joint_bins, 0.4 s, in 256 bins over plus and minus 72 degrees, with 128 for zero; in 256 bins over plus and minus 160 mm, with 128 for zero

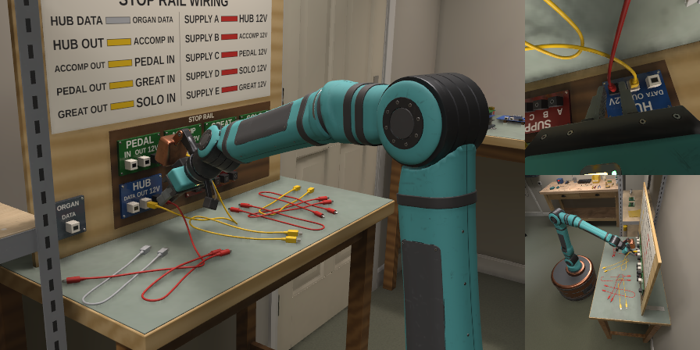R joints 23 3 106 31 25 -39, 794 -262 940, 76 -9 -65, 12 99 1, 24. Base. Camera -80 788 1374, 49 -83 -27, -86 -51 1

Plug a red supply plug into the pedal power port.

127 122 133 114 126 146 55 128 128 128
